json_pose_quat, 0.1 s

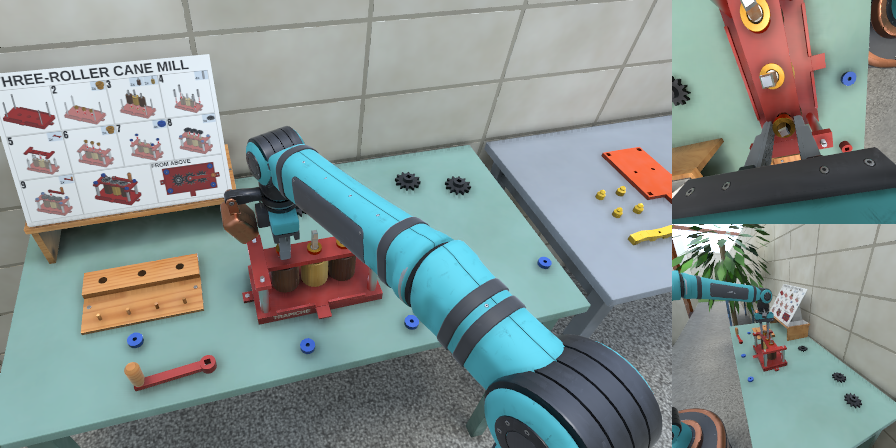R 662 -60 147, 0 0 -100, -91 42 0, 29. Camera 127 289 869, 51 -47 -72, -65 -76 4
{"arm": {"position": [0.662, -0.060, 0.147], "rotation": [0.001, 0.539, -0.843, 0.000], "gripper": 0.029}}

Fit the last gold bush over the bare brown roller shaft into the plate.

{"arm": {"position": [0.661, -0.060, 0.140], "gripper": 0.019}}
